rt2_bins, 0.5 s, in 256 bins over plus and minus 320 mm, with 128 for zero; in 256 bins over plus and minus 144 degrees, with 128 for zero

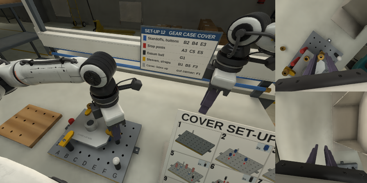R 502 -89 169, 0 0 -100, -99 16 0, 27. L 326 188 107, 0 0 -100, -65 -76 0, 35. Base. Camera 148 31 503, 69 27 -67, 37 -93 0

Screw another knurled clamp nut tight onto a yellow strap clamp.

0 128 128 128 128 128 128 201 128 128 128 128 128 146 255 128 128 128
